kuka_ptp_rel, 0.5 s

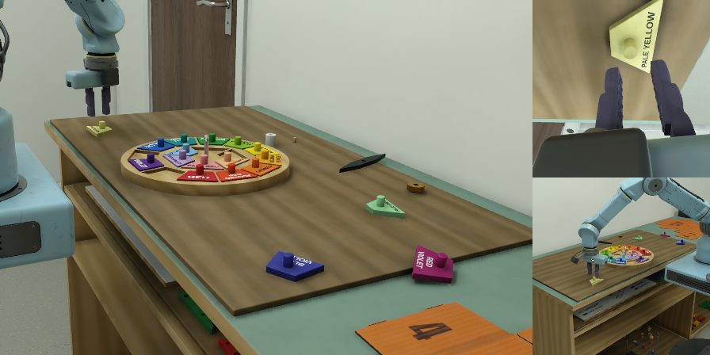R joints -68 53 -21 87 12 51 99, 393 480 819, 0 0 -100, -97 -24 0, 25. Torso joints 495. Base. Camera 3 -894 1126, 48 82 -31, 87 -50 4

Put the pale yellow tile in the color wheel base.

PTP_REL {A1 0.82, A2 1.44, A3 0.95, A4 1.71, A5 2.00, A6 -3.74, A7 -0.41}
GRIP(21.5)
